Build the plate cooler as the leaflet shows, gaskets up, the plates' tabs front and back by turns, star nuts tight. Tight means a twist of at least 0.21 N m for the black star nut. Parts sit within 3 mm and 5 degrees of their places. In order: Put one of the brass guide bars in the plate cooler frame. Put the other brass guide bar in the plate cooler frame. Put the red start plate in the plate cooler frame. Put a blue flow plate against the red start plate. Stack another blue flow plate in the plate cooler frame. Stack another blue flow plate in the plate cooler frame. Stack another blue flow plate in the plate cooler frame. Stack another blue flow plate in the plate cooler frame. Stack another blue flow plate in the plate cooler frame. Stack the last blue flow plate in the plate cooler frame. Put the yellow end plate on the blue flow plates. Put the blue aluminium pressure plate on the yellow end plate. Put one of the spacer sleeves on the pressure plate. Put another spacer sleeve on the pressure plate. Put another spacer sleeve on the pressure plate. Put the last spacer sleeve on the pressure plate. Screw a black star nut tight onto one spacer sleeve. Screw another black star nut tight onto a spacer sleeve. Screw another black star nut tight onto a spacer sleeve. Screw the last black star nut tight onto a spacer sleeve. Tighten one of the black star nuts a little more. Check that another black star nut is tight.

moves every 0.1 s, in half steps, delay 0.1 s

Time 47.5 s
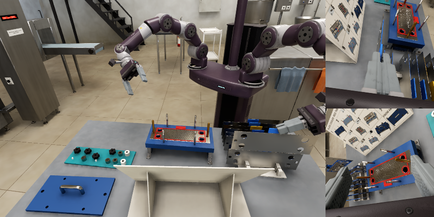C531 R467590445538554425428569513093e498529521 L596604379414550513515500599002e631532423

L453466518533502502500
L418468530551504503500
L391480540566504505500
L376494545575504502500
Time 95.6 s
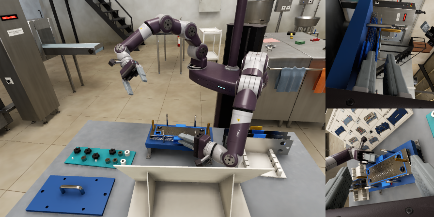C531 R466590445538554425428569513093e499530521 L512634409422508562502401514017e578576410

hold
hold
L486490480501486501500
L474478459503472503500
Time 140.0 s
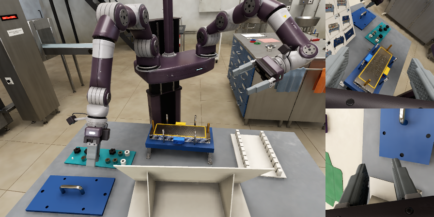C531 R433621361484588456486542590038e455512423 L566569406408538491479471593093e594511464

R467508501509506497500e472500471 Le499504496
R476506504506504497500e476500478 Le500506497
R479508510506504497500e480506488 Le500506500
R476506507504504496500
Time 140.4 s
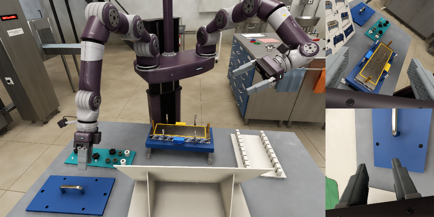C531 R426624361484592464491535593038e449512417 L566569406409541493480472594093e593511464

R477504505504504496500
R477506505506504497500
R477506505506504497500
R477506505506504497500
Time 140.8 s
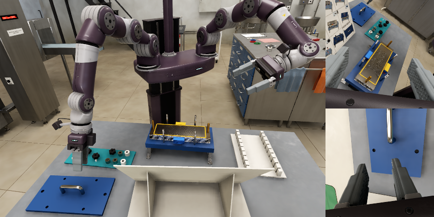C531 R421626362486594468495532595038e446514417 L566569407409541493480472594093e593511464

R477506505506504497500
R467514507509506494500
R442536509517510486500
R429552508521512482500
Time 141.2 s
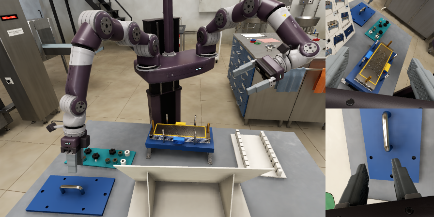C531 R417628362487595472498528596038e442518417 L566569406409541493480472594093e593511464

R446556505517508483500
R473544501510504487500
R492522500
hold
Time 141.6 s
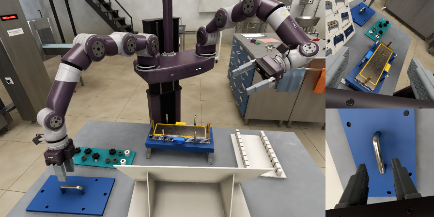C531 R405638363498599486507515599038e434536416 L566569406409541493480472594093e593511464

L503498506
hold
hold
R500498503
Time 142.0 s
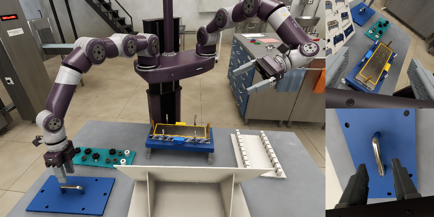C531 R405640363499599486507514599038e433537415 L566569407409541493480472594093e593511464

L500498503
hold
hold
R504514499
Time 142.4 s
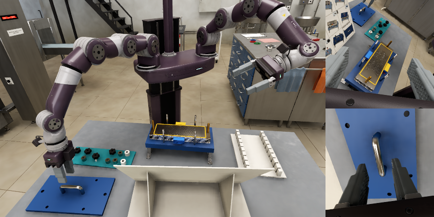C531 R404640363499599486507514599038e433537416 L566569407409541493480472594093e593511464

R507534493
R507548493 L500498503
R504550493
R503548494
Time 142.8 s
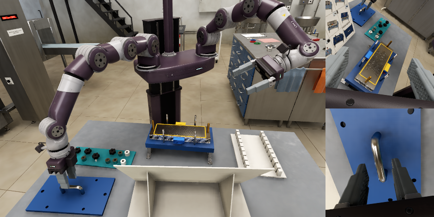C531 R405646361499599487507513599038e434543414 L566569407409541493480472594093e593511464

R501540496497500500500
R499524499
R499510501
hold
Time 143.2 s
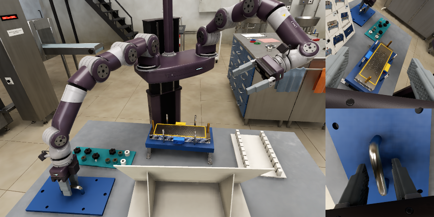C531 R405655360499599486507514599038e434553414 L566569407409541493480472594093e593510464

R501498501
R501498501
R501498501500500500462 L500498503
hold
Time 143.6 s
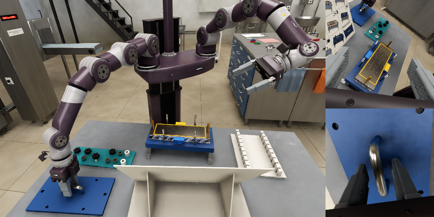C531 R405656360499599486507514599038e434554414 L566569407409541493480472594093e593510464

hold
hold
R501494504
R501480504
R501466504
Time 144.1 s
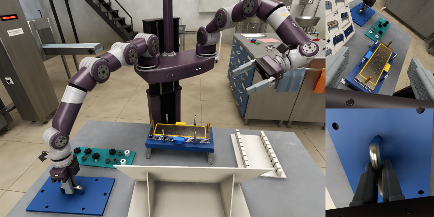C531 R406656360499599486507514599014e434554414 L566569406409541493480472594093e593510464

R500452500
R499450501
R501458504
hold
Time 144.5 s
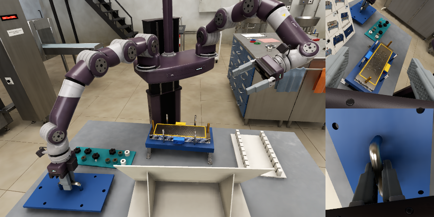C531 R405649360499599486507514599014e434548414 L566569406409541493480472594093e593510464

R501484501
hold
hold
hold
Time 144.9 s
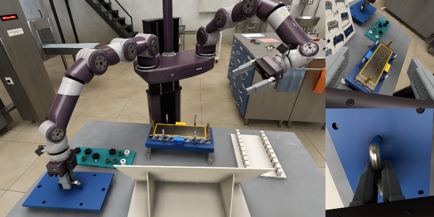C531 R405648360499599486507514599014e434546414 L566569406409541493480472594093e593510464

R503486506
hold
hold
R503488503
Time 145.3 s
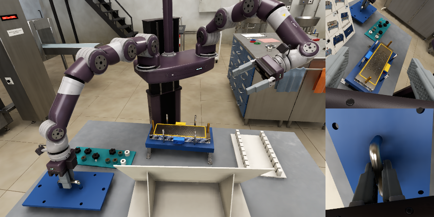C531 R406648360499599486507514599014e434545414 L566569406409541493480472594093e593510464

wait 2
R501460507
R503428511
R501390513
R504372518500502500500
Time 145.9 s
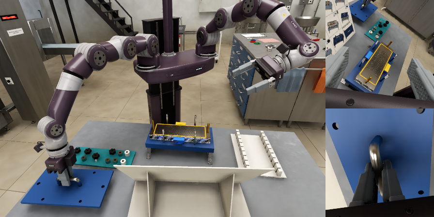C531 R406642360499599486507514599014e434539415 L566569406409541493480472594093e593510464

R504356521
R510362530
R525388548
R547422568500502500500
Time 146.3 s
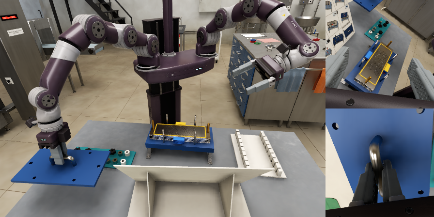C531 R406620363499599486508514599014e437517420 L566569406409541493480472594093e593510464

R580456579
R607476575503502497500
R622490571503502497500
R625492565
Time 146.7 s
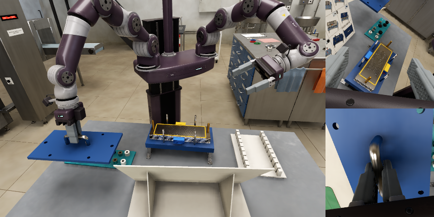C531 R420607378498599485510515598014e446499428 L566569407409541493480472594093e593510464

R625492565
R625492565501500496500
R625492565501502496500
R625492565501502499500
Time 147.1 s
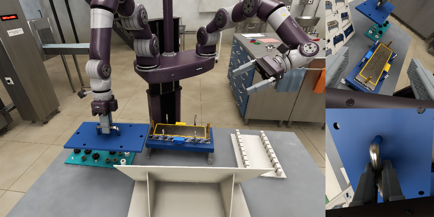C531 R446607390498599485511515598014e459489433 L566569406409541493480472594093e593510464

R625492565
R625494565501500499500
R625494565
R625492565501500499500
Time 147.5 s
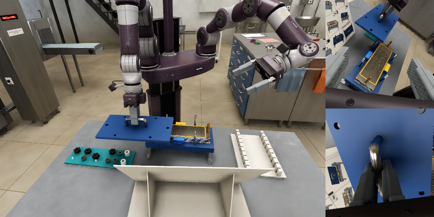C531 R471607402498599485513515598014e473485437 L566569406409541493480472594093e593510464

R626494567
R625496568501500499500
R621498567
R612502561
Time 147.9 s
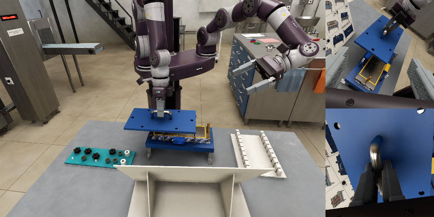C531 R496607414497599486515515598014e488485448 L566569407409541493480472594093e593510464

R581520546500498497500
R546532530
R517522517
hold
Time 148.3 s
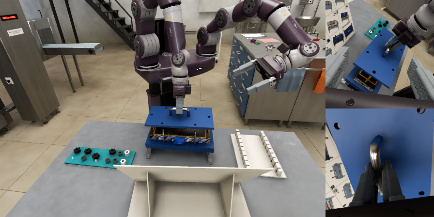C531 R513611423498599485515515598014e498490453 L566569407409541493480472594093e593510464

hold
R497494506
R500494506
hold
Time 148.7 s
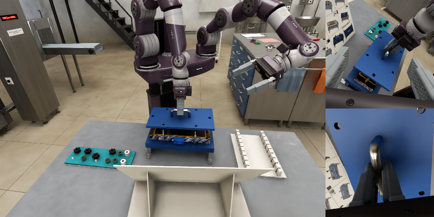C531 R514613423498599486515514598014e499491453 L566569407409541493480472594093e593510464

R500494503
R499502501497500503500
R497510500496502504500
R499514501496500504500
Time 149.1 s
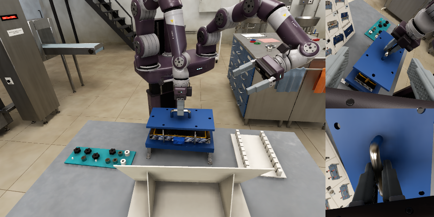C531 R514613423498599486515514598014e499492453 L566569407409541493480472594093e593510464

R499512504
R499510504
R499510504
R500504503
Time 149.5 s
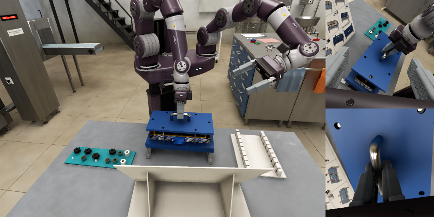C531 R513618423495599484514517598014e500496453 L566569407409541493480472594093e593510464

hold
hold
hold
hold
hold
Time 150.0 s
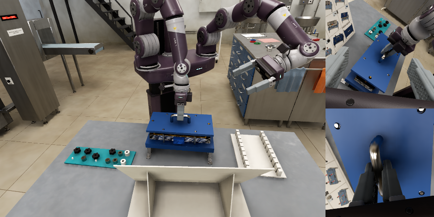C531 R513620423495599484514517598014e500498453 L566569407409541493480472594093e593510464

R497494503
hold
R497494503
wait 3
R500514503
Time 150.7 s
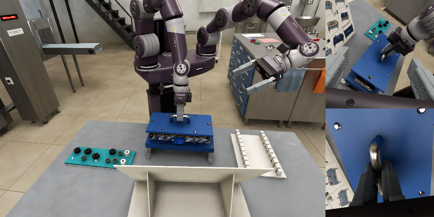C531 R513620423495599484514517598014e500498453 L566569407409541493480472594093e593510464

R500536503
R499536504
R499520504
R500508506
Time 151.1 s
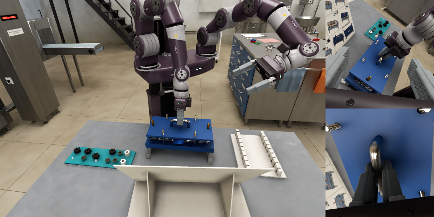C531 R513626423495599484514517598014e501504451 L566569407409541493480472594093e593510464

R500504506
hold
hold
hold
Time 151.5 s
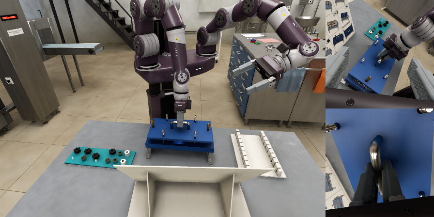C531 R513629423496599484514517597014e501506452 L566569407409541493480472594093e593510464

R499504501500500500524 L528498506500494500500
R499500501 L562498509500486500500
R499480501 L596498515500476500500
R500450503 L616500521500472500500
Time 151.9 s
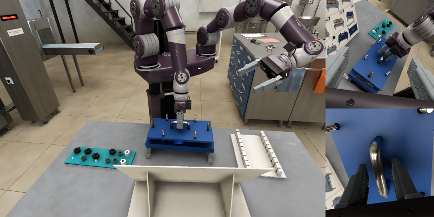C531 R513629423496599484514517598038e501507451 L575569408410541487474472593093e596511465

R500424503 L625498531500470500500
R499412504 L625498540500468500500
R497422506 L624496547500466500500
R496442504 L621498552499466499500
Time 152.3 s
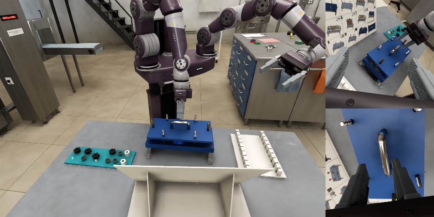C531 R513613423496598483514517597038e499494454 L601569414415540467454472584093e608511474

R497470503 L619498559499468499500
L615498566500468500500
R499498501 L608498571500468500500
L598498572501470499500
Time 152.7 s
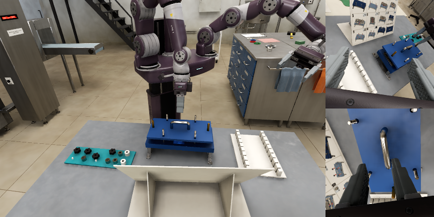C531 R513608423496599483514517597038e497488456 L626569426425540448436472571093e619511487

R496498501 L576496563501476499500
L553496549501482499500
L525498526
L506498509
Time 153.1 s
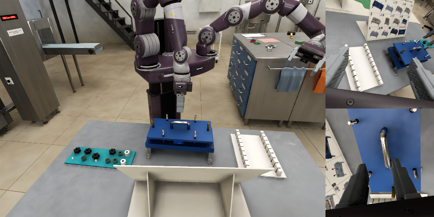C531 R513608423495599484514517597038e497488456 L640569437434540437426472561093e625511498

L497498500500500500500
hold
hold
hold
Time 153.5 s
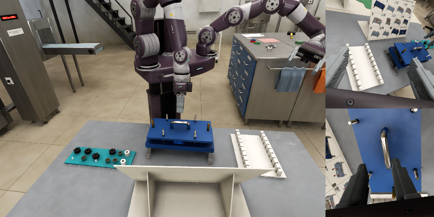C531 R513608423495599484514517597038e497488456 L641569438434541436425472560093e625511499

L496496501
R496498499
L494496500
hold
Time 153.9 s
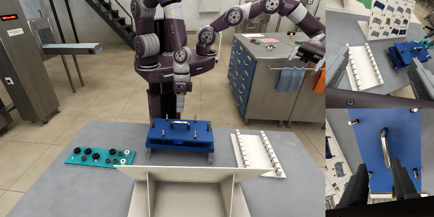C531 R513608423495599484514517597038e497488456 L641569438434541436425472560093e625511499

L496498501
hold
B500500497
B500499487
B499498473
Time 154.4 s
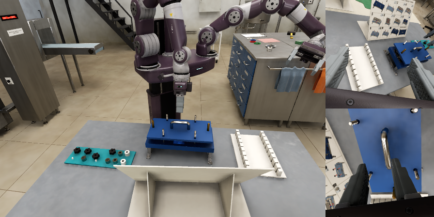C531 R513608423495599484515517597038e497488456 L641569438434541437425472560093e625511499

B498498458
B498497446
B498497436
B497496428
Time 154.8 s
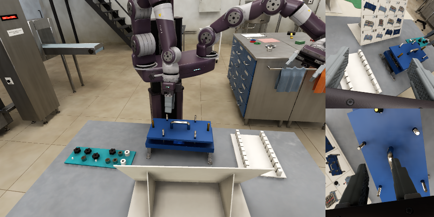C531 R499608424493599484527517595038e489488458 L628569422426541446434472569093e621511487

B497496424
B497496423
B497497426
B497497432
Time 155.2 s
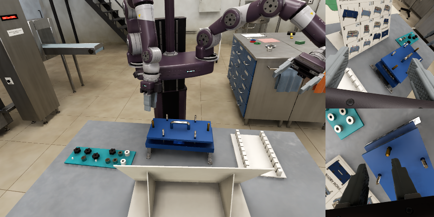C531 R477608429490599486547517587038e475488464 L603569399416541463450472582093e610511464

B498497440
B498497451
B499498465
B499499480
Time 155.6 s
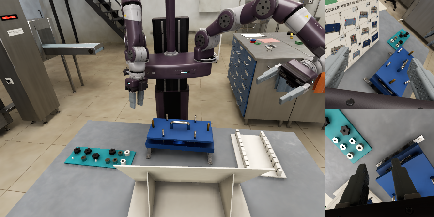C531 R463608435488599488559517579038e465488472 L583569387412541476463472589093e598511448

hold
hold
hold
hold
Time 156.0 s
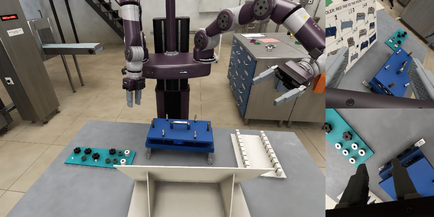C531 R460608437488599488562517576038e463488474 L578569385411541479466472590093e595511445

hold
R486490483
R472480460
R454484430503498500500
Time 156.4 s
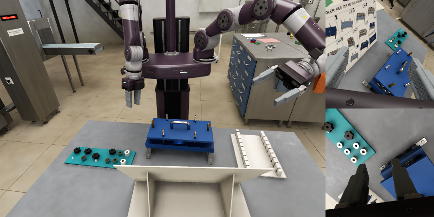C531 R459607436488599488562517576038e463487473 L578569385411541479466472590093e595511445

R443494407506498500497
R436498395507498499507
R432498393506496500505
R432502396507494502500
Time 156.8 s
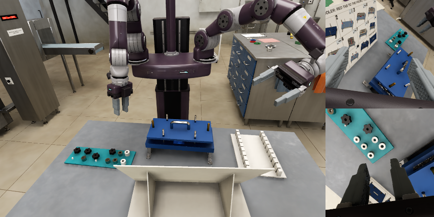C531 R448605415489599493561512578035e457490461 L578569385411541479466472590093e595511445

R438514404508494500505
R460556436508496500500
R481600471508496500500
R493624493508494500500
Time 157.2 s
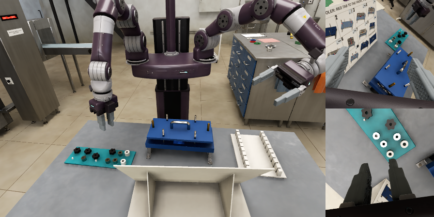C531 R438613399490600501558505581030e450502447 L578569385411541479466472590093e595511446

R497626500507494502500
R499622504506496500500
R500616506503498500500
R499594504
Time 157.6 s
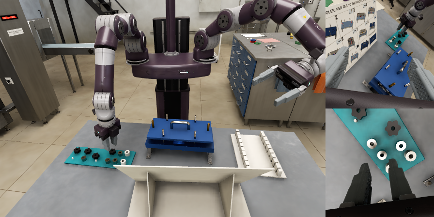C531 R437639398490599507556500583030e449522436 L578569385411541479466472590093e595511446

R500568503
R500534503499500501500
R500512503
hold
